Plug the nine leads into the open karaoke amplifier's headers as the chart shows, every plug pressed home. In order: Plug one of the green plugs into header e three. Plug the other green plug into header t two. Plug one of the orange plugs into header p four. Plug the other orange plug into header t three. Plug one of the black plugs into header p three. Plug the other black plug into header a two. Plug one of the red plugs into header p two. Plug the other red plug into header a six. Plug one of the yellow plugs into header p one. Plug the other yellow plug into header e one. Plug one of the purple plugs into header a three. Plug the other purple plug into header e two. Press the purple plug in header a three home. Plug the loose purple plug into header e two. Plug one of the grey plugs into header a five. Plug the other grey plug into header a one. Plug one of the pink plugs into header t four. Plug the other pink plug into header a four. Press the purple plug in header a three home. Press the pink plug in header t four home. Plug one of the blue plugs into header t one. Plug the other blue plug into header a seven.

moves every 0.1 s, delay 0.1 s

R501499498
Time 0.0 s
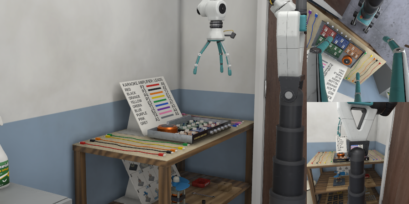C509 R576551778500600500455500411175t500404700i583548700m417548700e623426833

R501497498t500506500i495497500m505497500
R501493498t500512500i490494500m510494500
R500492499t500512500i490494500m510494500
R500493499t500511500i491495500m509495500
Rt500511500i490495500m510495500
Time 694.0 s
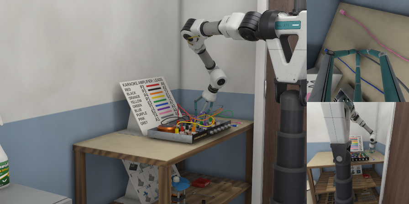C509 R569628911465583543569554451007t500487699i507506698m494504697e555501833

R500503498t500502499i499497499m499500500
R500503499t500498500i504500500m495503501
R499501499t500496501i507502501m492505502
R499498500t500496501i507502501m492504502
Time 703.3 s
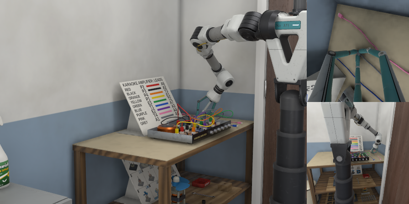C509 R571630918450580532559559445008t500491698i509504699m490505699e567511840

R500491498t500505498i490497496m510496496
R500485496i489497496
R498479493500499500500m511496496
R494470482t500502500
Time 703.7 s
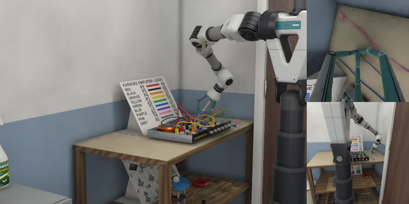C509 R571627917450580532559559445006t500493697i509504699m490505699e566510839

R490462472501498500500t500501500i489497496
R486457460502498499500m511497496
R484456451502497499500
R481460444502496499500
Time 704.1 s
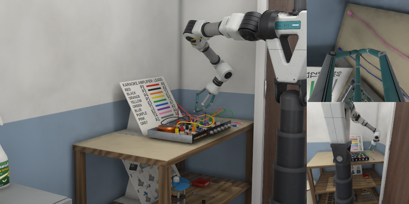C509 R567616909450580533560560447006t500493698i509504699m490505699e558502834

R481466440502496499500i488498496
R480472437502496499500m512497496
R479479435503496500500
R479489434503496501500
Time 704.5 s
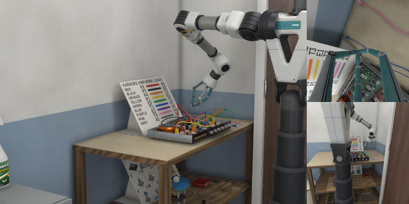C509 R561605890450580533563560451006t500493698i509504699m491505699e545491823

R480501436504496502500t500501500
R484516448505497504500
R488527462506498506500i488498496
R493529479
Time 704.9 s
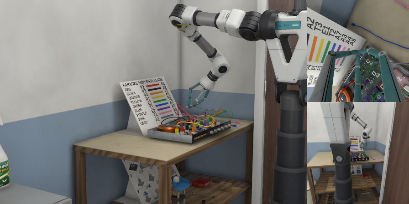C509 R554606871446577536563564457006t500493698i509504699m491505699e539484815

R497525490503500504500
R499516497m512498496
Rt500501500
Rt500501500i488499496
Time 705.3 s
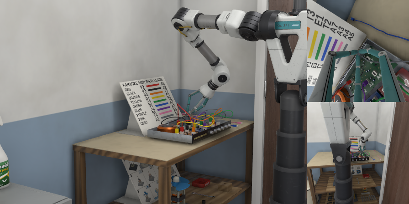C509 R552614868443573538561568460006t500493698i509505699m491505699e543488820

Rt500499500
Rm511498496
hold
hold
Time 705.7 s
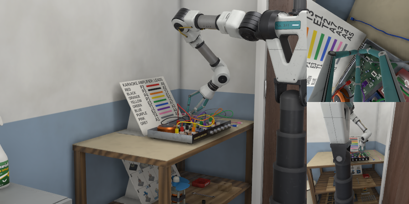C509 R552614868443573538561569460007t500492698i509505699m491506699e543489821

Rt500501500m512498496
hold
hold
R502498499
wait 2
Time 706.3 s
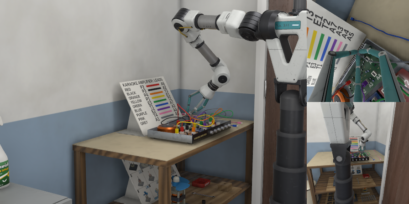C509 R552614868443573538561569460006t500492698i509505699m491506699e543489821

hold
R501502499501499501500t500499501i489499497m510498497
R502505499502499503500i491499497m509498497
R502507499502499504500i493499498m507499498
R502506499502500504500t500499500m506499498
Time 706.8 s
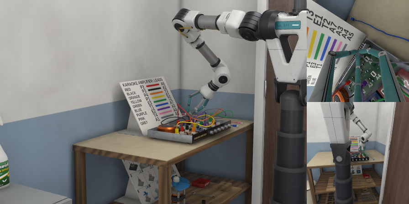C509 R552615868442572538560569461007t500492699i509505699m491506699e544490822

R501505498502500504500i494500498
R501505498502500504500i496500499m504500499
R501506498503500505500i498500500m501500500
R501507498504500506500i501502500m499502500
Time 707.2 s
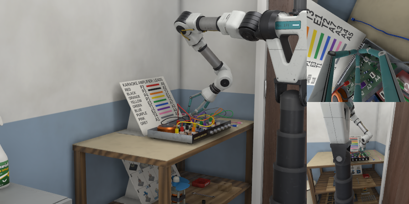C509 R553616867439568540557573463008t500490699i509504699m490505698e547493825

R502509498506500509500t500499500i501502500m498502500
R502510497507500512500t500501500m499501500
R503511498508500514500t500501500i501501500m499501500
R502510498508500514500t500500499i503502500m497502500
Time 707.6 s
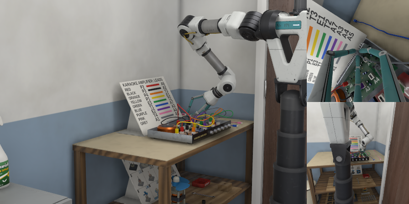C509 R553617867433560544550580467014t500485700i511505699m489506699e552499830

R501509498507500511500t500497499i505504500m495503500
R501508498506500509500t500498499m496502501
Rm498502501
hold
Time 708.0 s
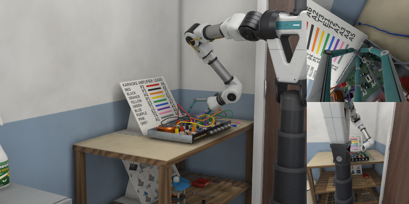C509 R553619867426546548539589475026t500479700i516509699m484509699e560509835

hold
Rt500504499
Rt500505499m499500500
hold
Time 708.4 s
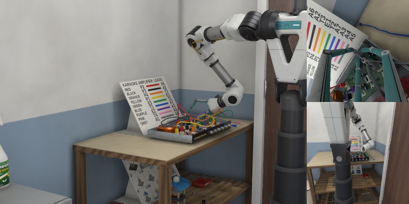C509 R553619867425544549537590476028t500478700i516509699m483510700e562511836

Rt500506499
hold
R500500499500500501500t500503499i499500500m502499499
R500501499501500502500t500506498i493496498m508495497
R500502499502500503500t500508498i492495497m509495497
R500501499
Ri497498499m503498499
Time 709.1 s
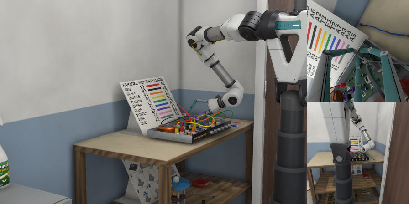C509 R553619867424542550535591477018t500478699i511506697m490506697e563512837

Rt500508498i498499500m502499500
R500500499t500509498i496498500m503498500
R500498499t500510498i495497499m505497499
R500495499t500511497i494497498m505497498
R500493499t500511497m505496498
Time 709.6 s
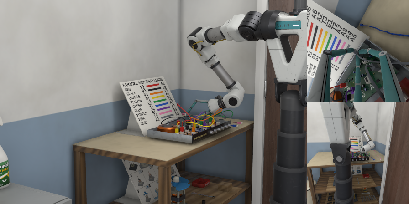C509 R553619867423540550534592478013t500480699i508505697m493505697e563512837

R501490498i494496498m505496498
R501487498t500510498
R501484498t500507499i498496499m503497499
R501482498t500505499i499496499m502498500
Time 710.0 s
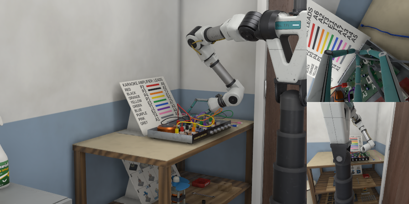C509 R553617867424541550534591478009t500484698i506507697m494504697e562511837

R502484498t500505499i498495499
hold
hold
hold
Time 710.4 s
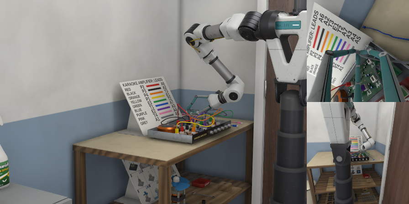C509 R554612867424541550534591478008t500485698i507508698m495503697e559508835

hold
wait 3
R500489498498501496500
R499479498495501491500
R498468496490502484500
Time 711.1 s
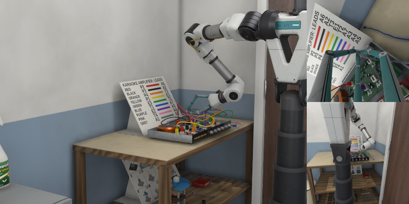C509 R554612867424541550535591477008t500486698i507508698m495503697e559507835

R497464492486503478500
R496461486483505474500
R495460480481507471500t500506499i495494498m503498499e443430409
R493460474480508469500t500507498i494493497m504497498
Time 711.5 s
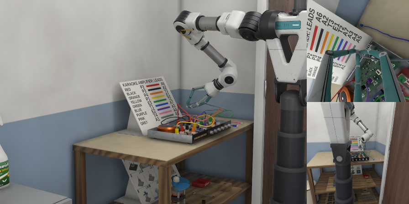C509 R553603865436563544551578464008t500486698i507508698m495503697e543489820

R492462470480509468500t500508498i493492497m505497498
R491465466481510468500t500509498i492492497m506496498
R490469464482511469500e490451412
R487474462484512470500t500509497e493470417
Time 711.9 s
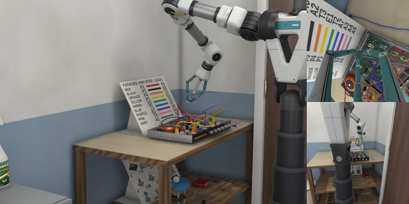C509 R552593854465589530568547444006t500486699i507508698m496502697e530467789

R484481459486512471500e489497418
R481489452488512472500e486520418
R479498445489512473500e485538420
R482505444492510478500t500507498i493492497m504497498
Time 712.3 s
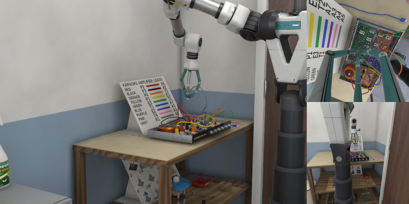C509 R549587840497599516569513429006t500487699i507508698m496502697e527460761

R485511449495508486500t500508498m505497498
R490513461
R494515474498503498500t500506498i496493498m502499499
R497511486
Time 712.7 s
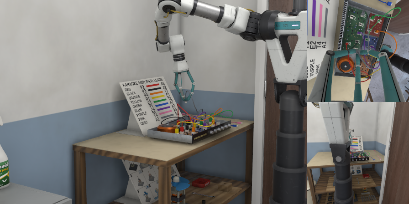C509 R544590823517598508563495423006t500486699i507508698m496502697e524471740

R499507493
Rm502498499
hold
hold
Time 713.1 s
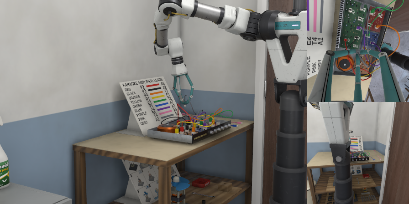C509 R543593819518598507562494422007t500486699i507508699m496503697e524473738

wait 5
R502499501
hold
hold
Ri495494497
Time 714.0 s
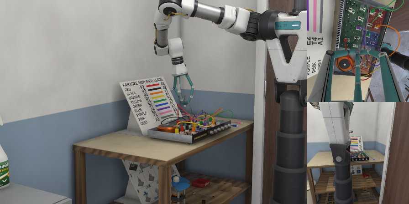C509 R543593819518598507562494422007t500486699i507508699m496503697e524473738

hold
hold
hold
hold
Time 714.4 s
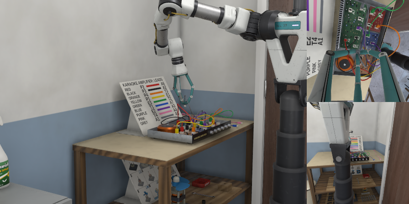C509 R543593819518598507562494422007t500486699i507508698m496503697e524473739

R502509498e497506506
R503521497e495511510
R504532497
R505537498
R504538499
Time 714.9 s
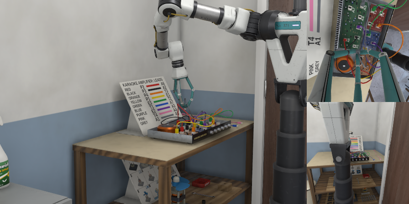C509 R544598818518598507562494422007t500486699i507508698m496503697e523475740

R502537500
R499533501e493523513
R498528502
R498521502
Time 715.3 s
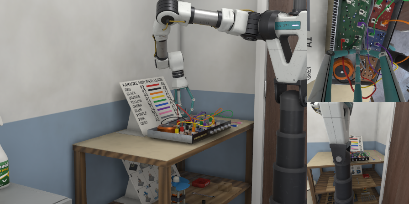C509 R544611818518598507562494422007t500486699i507508698m496503697e521483744

R500515501
R500508500501500501500
hold
R502501500
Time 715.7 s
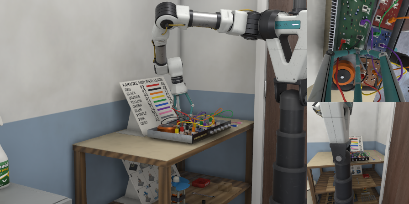C509 R543617819518598507562494422007t500486699i507508698m496503697e520487746

hold
R502499500
hold
hold
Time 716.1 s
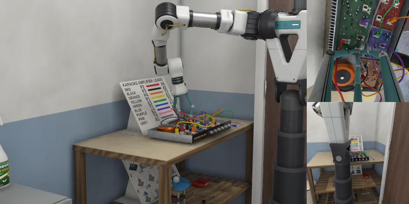C509 R543618819517598507562495422007t500486699i507508698m496503697e520487746

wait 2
R502500501498500501500t500508498i493492497m505497498
R503501501496500503500t500509497i492491496m506496497
R503502501i491491496
R502502501m506496497
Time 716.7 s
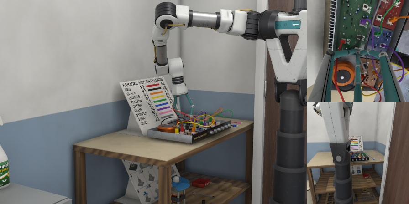C509 R543618819516599505562494422006t500487699i507508698m496502697e520487748

R501502500t500509497
R501502499
R501503499
R502504500
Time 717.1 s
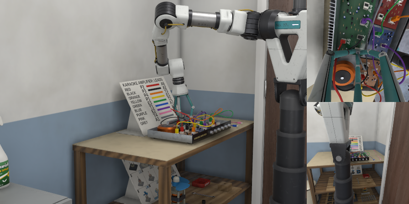C509 R543619819515599504562494422006t500487699i506508698m496502697e519486751

R502505500t500510497i491490496m507496497
R502505500t500511496i489489495m509495496
R502506500t500513496i487488494m510494496
R502507500m510494496
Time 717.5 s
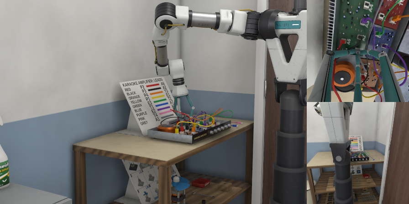C509 R543620819515599504562494422005t500487698i506508698m497502696e519487751

Rt500513496
R503506500
hold
hold
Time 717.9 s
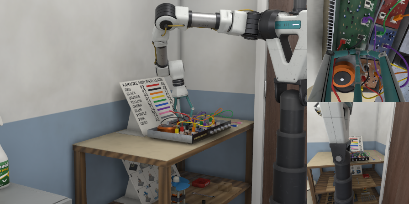C509 R543621819515599504562494422004t500487698i504508698m497501696e519488751

hold
hold
R503503501t500514496i488487494m511495496
R502502501t500514495
Rm512495495
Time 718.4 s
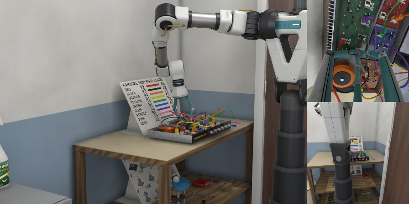C509 R543621819515599504562494422004t500487698i504509697m497500696e519488751

R504502502i489486494
R504500501t500508497i491489495m509498497e500502507
R505498500t500496503i506497503m495506505
R504498499t500499503i503496503m497504505
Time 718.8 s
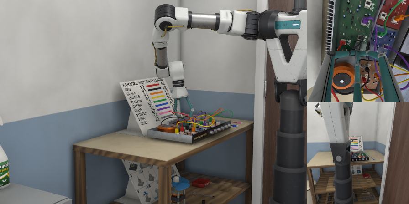C509 R543622820515599504562494422000t500492697i501507697m500498695e519489752

R503499499i502495502m498503504
Rt500499500i496495499m503500501
R502499500i494496499m505499500
Ri494496499
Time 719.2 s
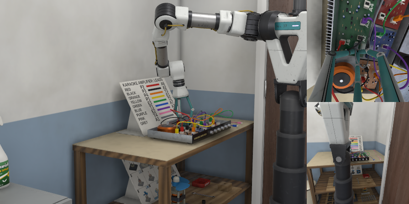C509 R543622819515599504562494422002t500489700i506504700m497500699e519488753

R501499501i493496499
Rt500504499i492496497m506499498
Rt500510497i485492493m513495494
Rt500515494i478488488m520491490
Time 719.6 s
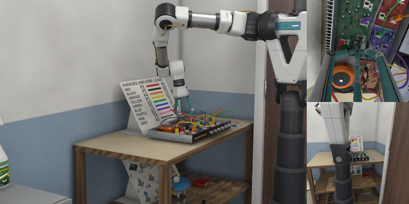C509 R544621819515599504562494422001t500488699i505503702m497499700e519488753

Rt500514494i478487488m521490489
Rt500513495i478488489m521491490
hold
hold
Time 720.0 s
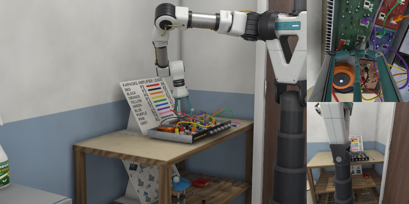C509 R543622820515599504562494422000t500492698i504501700m497499699e519488753

R501498500501498500500t500511497i482490491m518492492
R500497500501495500500t500507499i490495495m509498496
R500497500502491499500t500497501i504503498m495506499
R499497500502488498500t500496501i506504499m493507500
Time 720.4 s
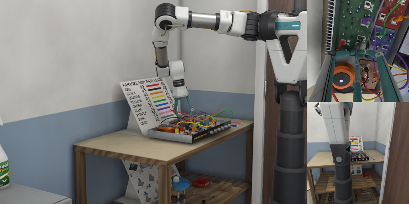C509 R543621820515599505564494423000t500492699i504502700m497499700e519488752

R499497500503486497500i506503500
R498498500504485497500t500492501i509505501m491506501
R499498500505486497500
R500498499505486496500t500495500e502509483
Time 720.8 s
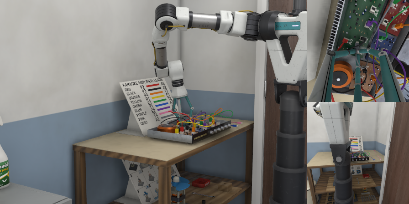C509 R542621820517598510574494433014t500486700i512507700m489506700e520489747

R501498499504489497500
hold
hold
hold
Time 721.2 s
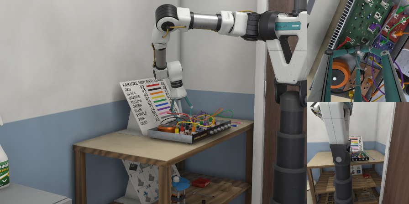C509 R542621820518597517582494443024t500482700i516509700m484509700e520490742

hold
R501499500499500500500t500504500i497498500m503498500
R501499500499500501500t500503499i496498499m504497499
R501499500500499502500t500502500i498499500m502499500
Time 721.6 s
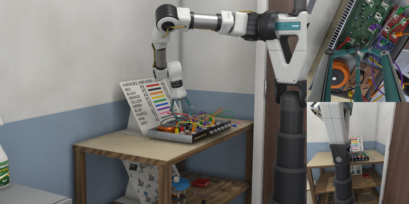C509 R542621820518597517582494443020t500484700i514508700m486508700e520490742

R502498500503498503500t500502499i498499499m502499499
R502497499507497502500t500503500i497498499m503498499
R501496499511497500500t500500501i499500500m501500500
R500496498514497499500t500501500i498499500m503499500
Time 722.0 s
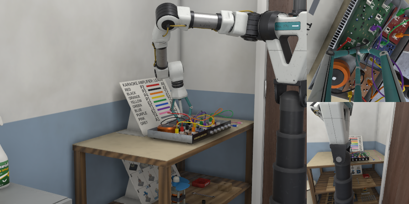C509 R542620821516597521584498445013t500487699i511506699m489506699e520488742

R501496498514497498500i500500501m500500501
R501497499511497498500t500501500
hold
hold
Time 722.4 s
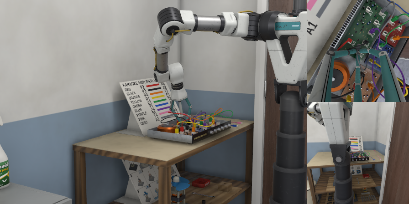C509 R542619821517592535585504448013t500487699i511506700m489506700e523494728

hold
R501499500
hold
hold
